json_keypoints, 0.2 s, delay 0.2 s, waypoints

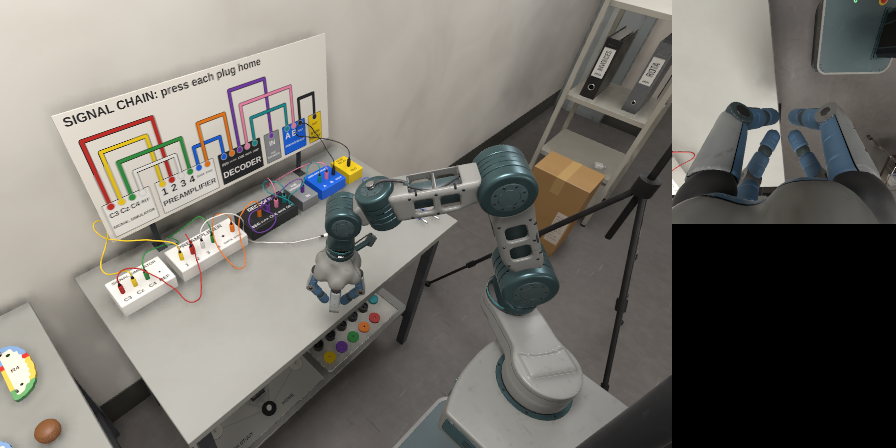R 476 192 162, 0 1 -100, -69 72 0, 25, tips 0 -22 158, 21 0 157, 0 22 157, -22 0 158. Base. Camera 75 616 965, 50 -51 -70, -67 -74 6
{"arm": {"points": [475.3, 190.7, 282.2, 491.3, 175.8, 162.1, 460.3, 207.8, 162.3], "thumb": [0.0, -22.0, 157.7], "index": [21.2, 0.0, 157.2], "middle": [0.0, 21.6, 157.1], "ring": [-21.7, 0.0, 157.9]}, "base": [0.0, 0.0, 0.000]}

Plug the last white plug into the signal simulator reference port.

{"arm": {"points": [475.0, 192.7, 280.9, 492.6, 177.6, 161.1, 461.5, 209.8, 160.8], "thumb": [0.0, -22.3, 157.5], "ring": [-21.8, 0.0, 157.5]}, "base": [-1.8, -0.2, -0.030]}
